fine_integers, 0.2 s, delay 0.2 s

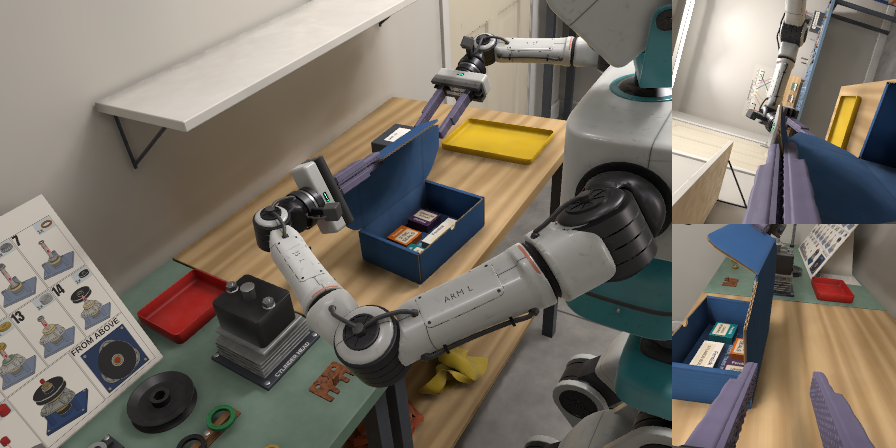R 551 -221 157, 10 91 -41, 99 -11 0, 52. L 506 69 235, -11 -99 0, -42 5 -91, 2. Base. Camera -83 849 761, 56 -61 -56, -79 -59 -15
55073,-22079,15728,-16125,-14415,-10384,5173,50592,6916,23459,3188,-19629,19113,195,0,0,0

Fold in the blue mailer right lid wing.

56457,-19531,15971,-16173,-14510,-10371,5173,50047,6961,21617,-1359,-21635,21596,31,5,0,3
